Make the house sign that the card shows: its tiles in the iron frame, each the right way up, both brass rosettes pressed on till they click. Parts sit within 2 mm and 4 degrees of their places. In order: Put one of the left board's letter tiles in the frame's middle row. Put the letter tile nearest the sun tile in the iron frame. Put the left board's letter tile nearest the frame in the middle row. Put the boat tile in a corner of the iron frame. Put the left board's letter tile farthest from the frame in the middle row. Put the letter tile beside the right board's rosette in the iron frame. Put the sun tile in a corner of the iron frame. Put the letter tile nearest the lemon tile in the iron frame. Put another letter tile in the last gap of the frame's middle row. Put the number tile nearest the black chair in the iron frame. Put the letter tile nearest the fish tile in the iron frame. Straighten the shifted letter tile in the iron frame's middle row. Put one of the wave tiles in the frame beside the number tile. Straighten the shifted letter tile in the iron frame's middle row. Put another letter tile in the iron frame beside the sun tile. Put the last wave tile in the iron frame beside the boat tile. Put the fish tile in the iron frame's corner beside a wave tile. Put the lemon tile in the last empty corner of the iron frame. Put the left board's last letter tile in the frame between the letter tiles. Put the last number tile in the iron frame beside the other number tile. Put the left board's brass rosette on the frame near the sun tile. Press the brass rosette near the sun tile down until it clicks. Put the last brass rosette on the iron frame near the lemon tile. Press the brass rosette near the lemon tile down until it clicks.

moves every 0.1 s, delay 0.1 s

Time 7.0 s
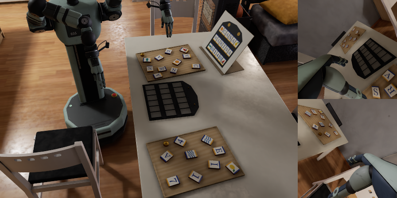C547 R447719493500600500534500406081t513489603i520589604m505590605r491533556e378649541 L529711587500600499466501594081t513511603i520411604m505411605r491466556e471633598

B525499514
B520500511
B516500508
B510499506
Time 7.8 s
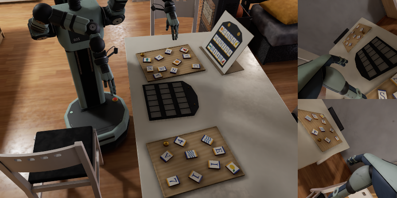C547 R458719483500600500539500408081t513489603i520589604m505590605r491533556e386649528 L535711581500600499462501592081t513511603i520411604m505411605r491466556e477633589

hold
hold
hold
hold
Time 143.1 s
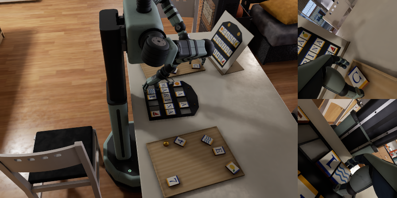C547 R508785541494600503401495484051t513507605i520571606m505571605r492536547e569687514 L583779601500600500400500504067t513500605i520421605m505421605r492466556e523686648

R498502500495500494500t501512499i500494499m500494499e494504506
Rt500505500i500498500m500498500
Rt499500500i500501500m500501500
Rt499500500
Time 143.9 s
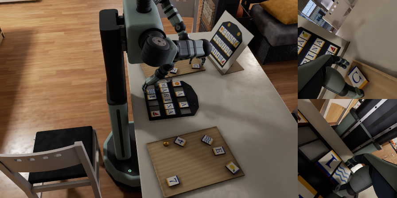C547 R508785541500600497401500485056t513505605i520573605m505573605r492536547e567689517 L583779601500600500400500504067t513500605i520421605m505421605r492466556e523686648

Ri500504500m500505500r500499501
Rm500503500r500499504
R499499499t500498500i500501500m500502500r500498506
R499494499i500502500r500499506e502500497
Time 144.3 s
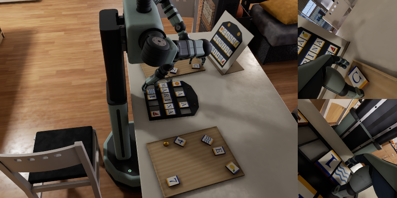C547 R508785542500600498401500485064t513501605i520577606m505578605r492535549e567689517 L583779601500600500400500504067t513500605i520421605m505421605r492466556e523686648

R500488498r500499504e505499494
R502484496r500500503e508495491
R506483493501500500500
R513485489502500500500
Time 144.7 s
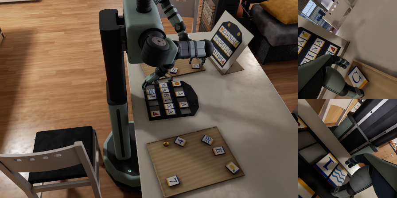C547 R509780541500600498401500485067t513500605i520579606m506579605r492534555e569688514 L583779601500600500400500504067t513500605i520421605m505421605r492466556e523686648

R520489483503500500500
R529493476505500501500
R535497471505500501500
R534499472505500501500
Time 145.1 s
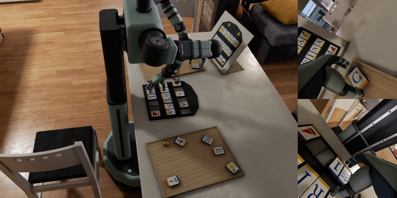C547 R519776533499600503401500485067t513500605i520579606m506579605r492534555e576682505 L583779601500600500400500504067t513500605i520421605m505421605r492466556e523686648

R528500475505499500500
R521500481504499500500
R516500486
R510500491501500500500
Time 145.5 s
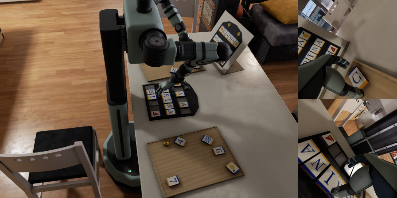C547 R530776524499600510401500484067t513500605i520579606m506579605r492534555e581676492 L583779601500600500400500504067t513500605i520421605m505421605r492466556e523686648

R505500494
R502500497
hold
hold
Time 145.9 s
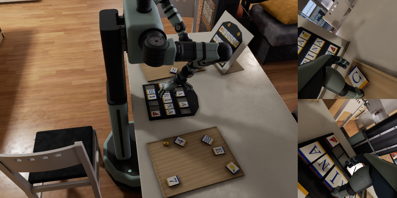C547 R533776522499599510401500484067t513500605i520579606m506579605r492534555e582675490 L583779601500600500400500504067t513500605i520421605m505421605r492466556e523686648

hold
R498509500e498503508
R498519501e496508513
R498519501e495509515
R499513501501500501500t500501500i500499500m500498500e496506511
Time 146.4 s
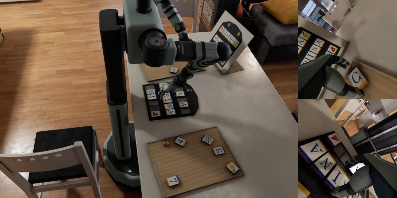C547 R532780523499599510401500484067t513500605i520579606m506579605r492534555e581676493 L583779601500600500400500504067t513500605i520421605m505421605r492466556e523686648

R499508500i500501500m500499500e497503509
R499505499t500506500i500498500m500497500r500500499
R499502499t500502500m500499500r499500500
Rt500504500m500497500
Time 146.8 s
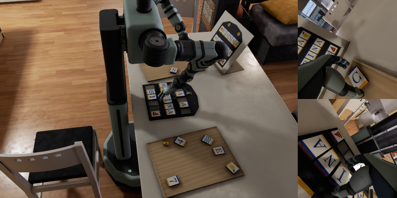C547 R532784523498599511401500484064t513501605i520579606m505577605r492534555e580678496 L583779601500600500400500504067t513500605i520421605m505421605r492466556e523686648

Rt500499500m500501500r500500501
Rt500501500m500498500
Rt500504500i500496500m500495500
hold
Rt500499500i500496500m500495500
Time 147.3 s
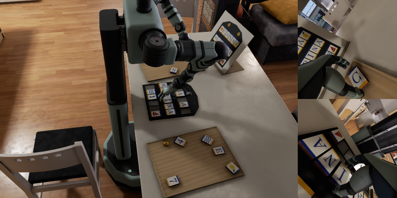C547 R532784523498599511401500484057t513504605i520575606m505573605r492534556e580678496 L583779601500600500400500504067t513500605i520421605m505421605r492466556e523686648

Ri500496500m500496500
Ri500496500m500500501
Ri500501500m499500500
Rt500507500i500499500m500498500r500500499
Rt500512500i500496500m500494499r500500497
Rt500515500i500494500m500493499
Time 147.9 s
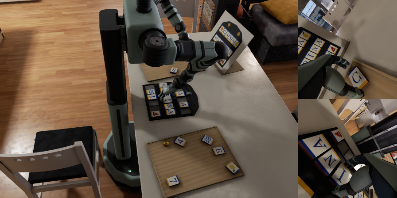C547 R532784523498599511401500484055t513504605i520571606m505571605r492534556e580678496 L583779601500600500400500504067t513500605i520421605m505421605r492466556e523686648

Rm500492498
R499496499t500514499i499493499m500491498r500500498
R499493499r500500498
R500492499499500501500r500500498
